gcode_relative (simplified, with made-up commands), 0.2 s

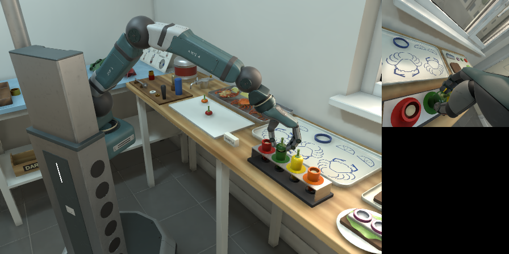R 197 -658 106, 0 0 -100, 18 -98 0, 27, tips 16 24 124, 24 66 125, 7 66 125. Base. Camera -632 -863 605, 74 48 -46, 53 -85 -4

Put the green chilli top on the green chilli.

G91 G1 X0.1 Y-0.5 Z-4.8 A0.0 B0.0 C0.0 S12.4
